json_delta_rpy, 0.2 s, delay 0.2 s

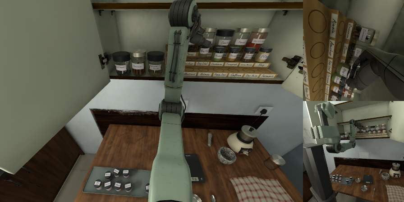R 767 39 889, 56 -72 -42, 79 61 1, 25, tips 19 26 148, 20 86 150, 8 54 76, -13 52 67. Base. Head 24 38. Camera 109 34 1004, 72 32 -62, 40 -92 0

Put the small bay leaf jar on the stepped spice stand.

{"arm": {"position": {"x": 9.4, "y": 0.6, "z": -13.0}, "rotation": {"roll": 0.2, "pitch": 0.2, "yaw": 0.5}, "grip": 0.09}}
